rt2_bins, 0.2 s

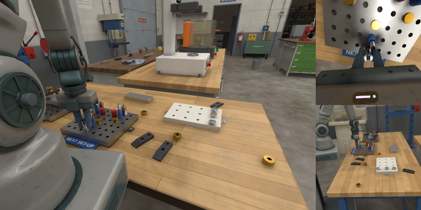R 341 81 53, 1 0 -100, 9 -100 0, 19. Base. Camera -71 -238 342, 89 13 -44, 13 -99 -3

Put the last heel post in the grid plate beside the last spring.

0 128 128 124 128 128 128 255 128 128 128
